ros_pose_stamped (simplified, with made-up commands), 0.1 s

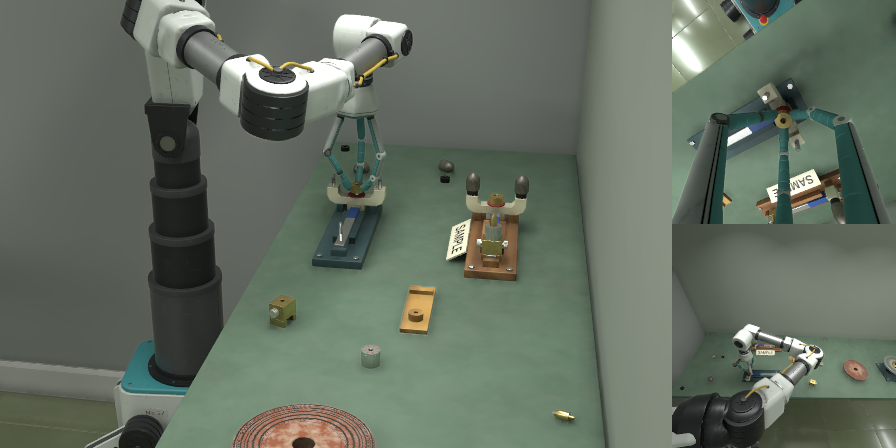R 392 -152 73, 0 0 -100, 92 40 0, 19, tips 0 -16 198, 13 8 199, -14 8 198. Base. Camera 481 -2004 795, -6 91 -40, 100 7 -1
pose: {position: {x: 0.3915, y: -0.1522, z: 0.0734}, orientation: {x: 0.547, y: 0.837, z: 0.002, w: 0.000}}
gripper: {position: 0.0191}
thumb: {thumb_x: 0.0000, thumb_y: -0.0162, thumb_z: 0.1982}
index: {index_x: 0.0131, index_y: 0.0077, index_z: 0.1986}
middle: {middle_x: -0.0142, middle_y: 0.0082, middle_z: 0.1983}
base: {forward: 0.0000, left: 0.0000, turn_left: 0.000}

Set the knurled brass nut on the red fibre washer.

pose: {position: {x: 0.3916, y: -0.1524, z: 0.0713}, orientation: {x: 0.547, y: 0.837, z: 0.002, w: 0.000}}
gripper: {position: 0.0173}
thumb: {thumb_x: 0.0000, thumb_y: -0.0163, thumb_z: 0.1982}
index: {index_x: 0.0137, index_y: 0.0078, index_z: 0.1990}
middle: {middle_x: -0.0147, middle_y: 0.0082, middle_z: 0.1989}
